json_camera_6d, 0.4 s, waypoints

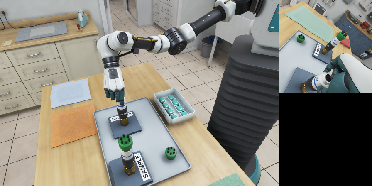R -77 27 733, 5 77 64, 19 62 -76, 19, tips 15 22 124, 16 70 125, 6 44 74, -10 40 66, -21 39 59. Base. Camera 656, -5 -77 -64
{"arm": {"position": [-0.077, 0.027, 0.733], "rotation": [0.981, -0.155, 0.113, 0.186, 0.620, -0.762], "gripper": 0.019, "thumb": [0.015, 0.022, 0.124], "index": [0.016, 0.070, 0.125], "middle": [0.006, 0.044, 0.074], "ring": [-0.010, 0.040, 0.066], "little": [-0.021, 0.039, 0.059]}, "base": [0.000, 0.000, 0.000]}

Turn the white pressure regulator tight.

{"arm": {"position": [-0.077, 0.026, 0.734], "rotation": [0.894, 0.251, -0.370, -0.444, 0.593, -0.672], "gripper": 0.004, "thumb": [0.017, 0.042, 0.119], "index": [0.018, 0.050, 0.120], "middle": [0.006, 0.044, 0.069], "ring": [-0.010, 0.040, 0.061], "little": [-0.021, 0.039, 0.056]}, "base": [0.000, 0.000, 0.000]}
